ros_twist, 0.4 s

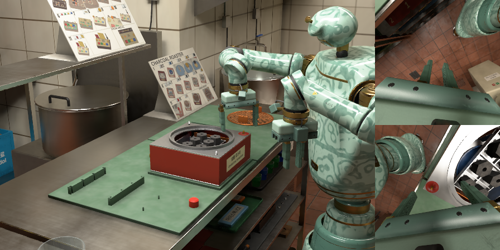R 409 -82 1005, -6 -1 -100, 99 14 -6, 110. L 368 343 1038, 0 0 -100, -99 -13 0, 25. Base. Camera 818 1520 1567, -13 -94 -32, -99 14 -1

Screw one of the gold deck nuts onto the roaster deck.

right_twist: {linear: {x: 0.003, y: 0.001, z: 0.066}, angular: {x: 0.01, y: -0.10, z: 0.00}}
right_gripper: {position: 0.110}
left_twist: {linear: {x: 0.000, y: 0.000, z: 0.000}, angular: {x: 0.00, y: 0.00, z: 0.00}}
left_gripper: {position: 0.025}
cmd_vel: {linear: {x: 0.000, y: 0.000}, angular: {z: 0.000}}
